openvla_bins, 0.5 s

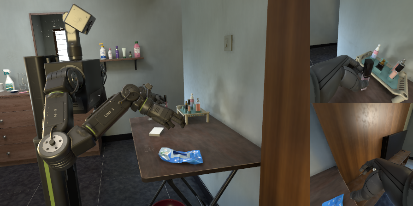R 78 74 880, 56 56 61, 67 13 -73, 56, tips 13 5 104, 20 74 105, 5 73 105, -8 34 55, -18 33 50. L 74 0 1644, 76 60 -24, -39 13 -91, 12, tips 13 -25 105, 20 -50 106, 6 -50 105, -8 -35 48, -18 -34 43. Base. Camera 1252, -6 -97 -22

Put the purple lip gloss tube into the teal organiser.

128 128 128 128 128 128 177 128 128 128 128 128 128 128 128 128 128 128 128 128 128 128 191 101 167 107 65 108 0 128 128 128 128 128 128 128 128 128 128 128 128 128 128 128 128 128 128
